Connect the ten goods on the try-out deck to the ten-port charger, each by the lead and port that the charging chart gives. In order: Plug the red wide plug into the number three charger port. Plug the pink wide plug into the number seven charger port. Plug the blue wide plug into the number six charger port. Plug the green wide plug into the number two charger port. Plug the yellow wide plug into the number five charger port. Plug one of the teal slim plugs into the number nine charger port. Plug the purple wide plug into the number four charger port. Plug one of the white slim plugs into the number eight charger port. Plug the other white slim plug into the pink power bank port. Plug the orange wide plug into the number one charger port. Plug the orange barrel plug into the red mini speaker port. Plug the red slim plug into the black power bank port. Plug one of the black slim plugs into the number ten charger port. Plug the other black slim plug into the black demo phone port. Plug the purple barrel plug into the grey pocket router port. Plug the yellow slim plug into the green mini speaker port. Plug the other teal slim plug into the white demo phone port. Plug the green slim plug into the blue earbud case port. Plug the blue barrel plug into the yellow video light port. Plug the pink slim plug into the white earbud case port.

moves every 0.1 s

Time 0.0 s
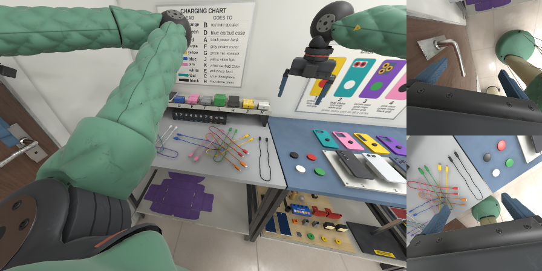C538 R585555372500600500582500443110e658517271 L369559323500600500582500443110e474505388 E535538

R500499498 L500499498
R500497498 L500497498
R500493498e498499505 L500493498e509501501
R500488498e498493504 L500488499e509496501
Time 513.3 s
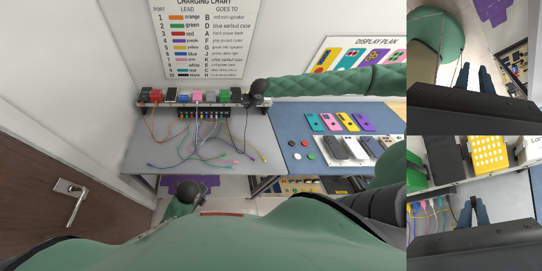C555 R564652413500592540600500500011e663551331 L498687287522597508563480575021e429676178 E491554

R493498509
hold
hold
hold
R492499501
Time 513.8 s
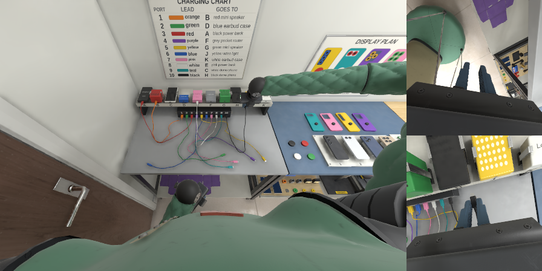C555 R563652415500591541600500500011e661551333 L498687287522597508563480575021e429676178 E491554

R484500504e487499515
R480501505
R483500505499500500500
R488500505
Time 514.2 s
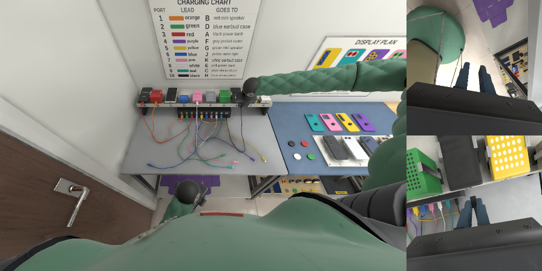C555 R556654417500592540600500500011e656552339 L498688287522597508563480575021e429676178 E491554

R492498506
R496498505
R499498504
R499499505
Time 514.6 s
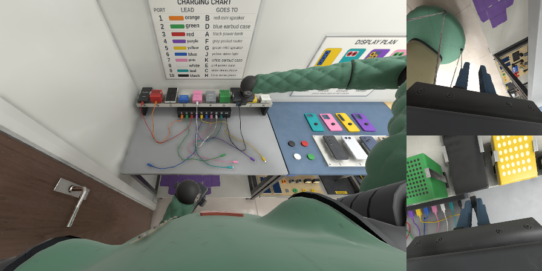C555 R554654419500592540600500500011e654552341 L498688287522597508563480575021e429676178 E491554

R499498505
R499498506
R499498508
R499498508
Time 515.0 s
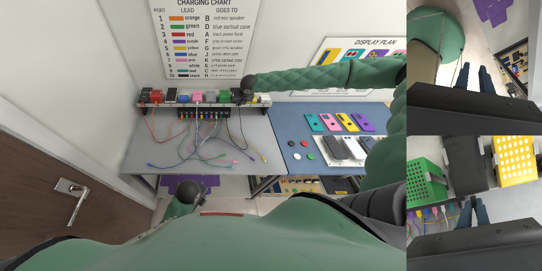C554 R554654421500592538600500500011e653552342 L498688288522597508563480575021e429676179 E491554

R499498509
R499498506
hold
R499498503
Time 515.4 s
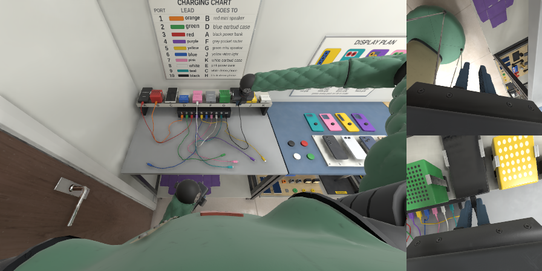C554 R554654422500593538600500500011e652552343 L498688288522597508563480575021e429676179 E491554

R499498500e501499499 Le502502503
R499498499e500499500
hold
hold
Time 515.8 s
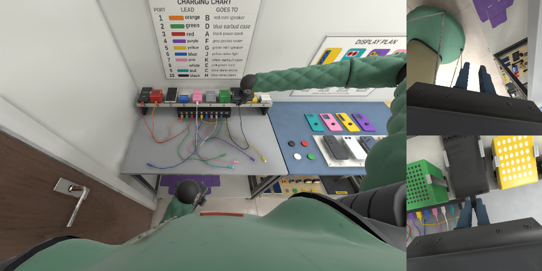C555 R554654421500592539600500500011e653551342 L498687287522597508563480575021e429676179 E491554

R498498499501499500510
hold
hold
R499498499
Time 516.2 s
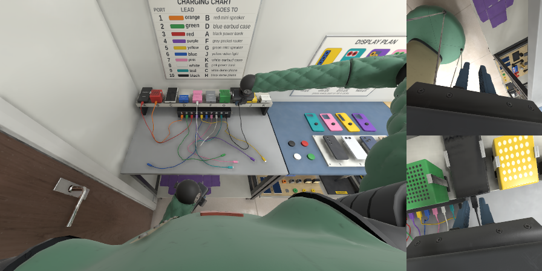C555 R554654422500592540600500501021e653552342 L498687287522597508563480575021e429676178 E491554

R500497497
R500488485
R499480471500497500500
R499483462500484500500e521494478
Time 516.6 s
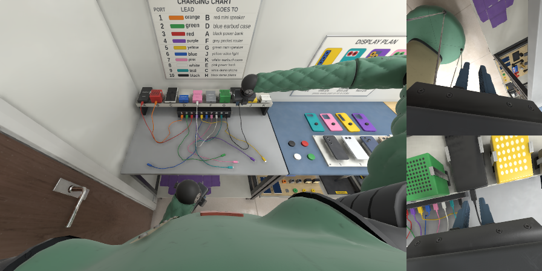C555 R554650416499592540600500502021e657550338 L498687287522597508563480575021e429676178 E491554

R500492459500469500497e525494473
R501501463500462500500e524496471 Le502502504
R502505467500460501500e521497473 Le502503504
R502507472499461501500
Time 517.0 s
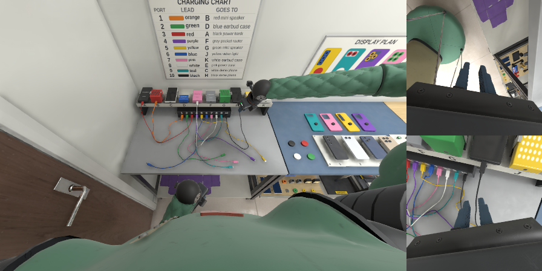C554 R554649401480592535586500550018e666548327 L498687287522597508563480575021e428676179 E491554

R503506475500461500500
R503506477500462500500
R503505478500464500500
R503506478500463500500e503498494
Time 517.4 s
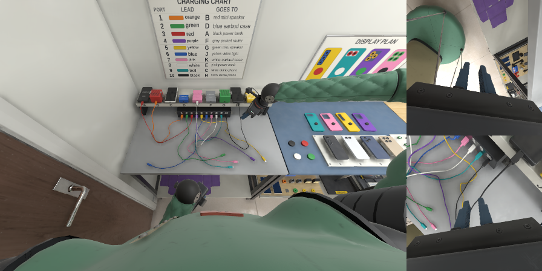C554 R556652391465592519547500588018e671548319 L497687287522597508563480575021e428676179 E491554

R503506479500463500500e502498498
R503506479500463500500e499500501
R504506479500461500500
R503507478500460500500
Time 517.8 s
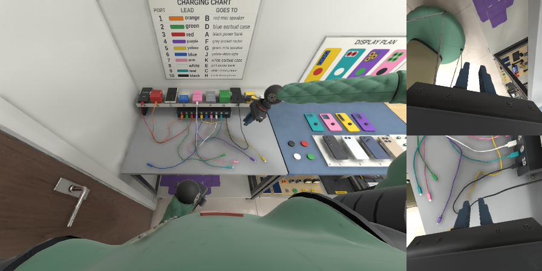C554 R558656382460592497493500600018e671548319 L497688287522597508563480575021e428676179 E491554

R503506479500460500500
R504506479500460500500e491502515
R504506479500460500500e489500517
R504505479500460500500e488501517
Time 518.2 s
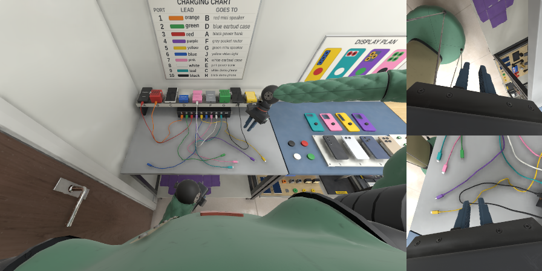C554 R560659374468591475438499579018e668549324 L497687287522597508563480575021e428676179 E491554

R504506478500461499500
R504507478500461499500e490511513
R504507477500460500500
R505507477499460500500
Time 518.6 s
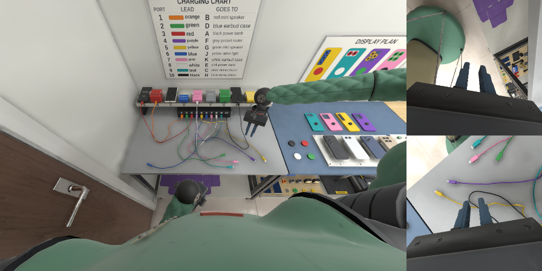C555 R562662365487591462405500532018e664552329 L498687287522597508563480575021e429676179 E491554

R504507476500459500500
R504508475500460499500e486501517
R505509475500461499500
R505510473500460500500e491513509
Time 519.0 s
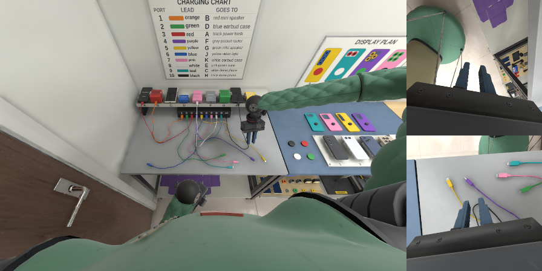C555 R565667355511591461404500473018e659553335 L498688287522597508563480575021e428676178 E491554

R505513472500462500500e495517505
R505515475500466500500e492511508
R503517482500473500500
R501514489500482499500
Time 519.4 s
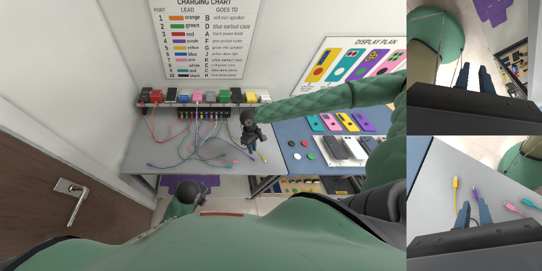C554 R567673345528591470428500430018e656558338 L498687287522597508563480575021e429676179 E491554

R500507495500491499500
R500500499500498500500
hold
hold
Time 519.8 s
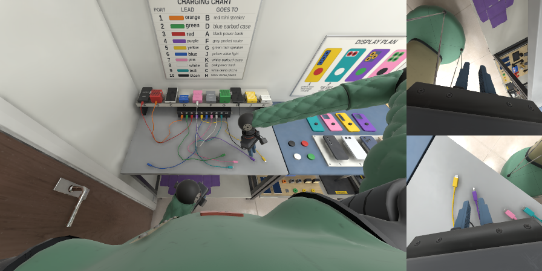C555 R567675344531591473434500425018e655559339 L498687287522597508563480575021e429676179 E491554

R503507494501501500500
R505516491
R505519492501501500500
R503517496e501514497
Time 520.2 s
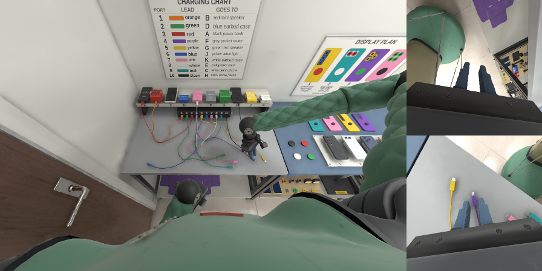C554 R569681342530591473433500426018e656562339 L498687287522597508563480575021e429676179 E491554

R501514498e503516495
R500510498e504515494
R499504499e501507498
hold
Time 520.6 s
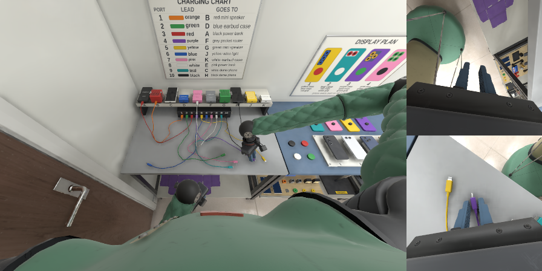C554 R570686341530591473433500426018e656567337 L498687287522597508563480575021e429676179 E491554

hold
R499498499500501500482
hold
hold
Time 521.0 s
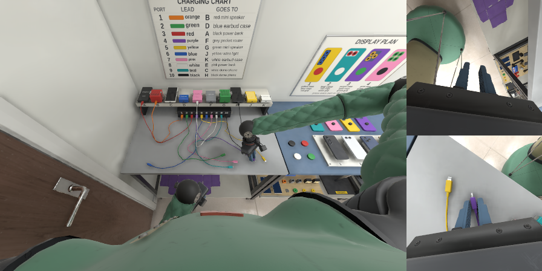C554 R570686341530591473432500427010e656567337 L498687287522597508563480575021e429676179 E491554

hold
hold
hold
R499481499500505500500
R498464500500512500500
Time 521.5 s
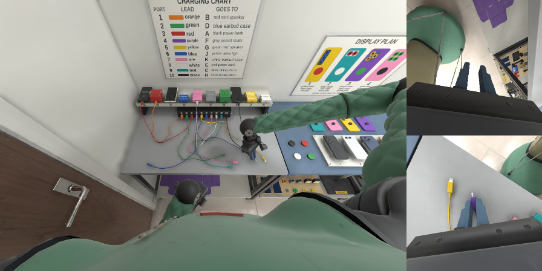C555 R569681341528592472428500430009e658566335 L498687287522597508563480575021e429676179 E491554

R495456504500523500500
R491457508500533500500
R485464515500537500500e511487489
R480474519500538500500e504492496
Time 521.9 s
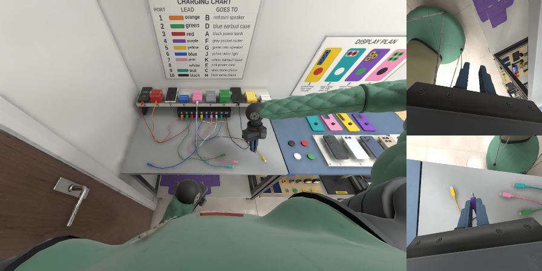C554 R565665347512592462404501471009e664560329 L498687288522597508563480575021e428676179 E491554

R477480523500539500500e502496498
R478486521500538500500e503498497
R479489521500538500500e502501497
R479491521500539501500e503500496
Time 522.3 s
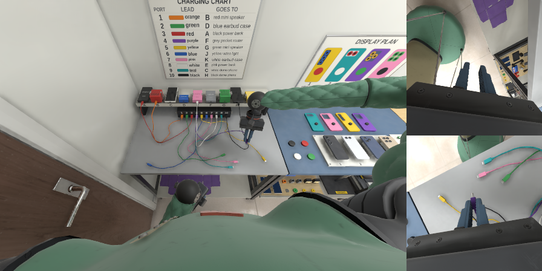C555 R556660356490592461404501527009e665559328 L498687287522597508563480575021e429676179 E491554

R479492520500540501500
R479493520501539500500
R479494520501539500500
R480493520501538500500e501501498
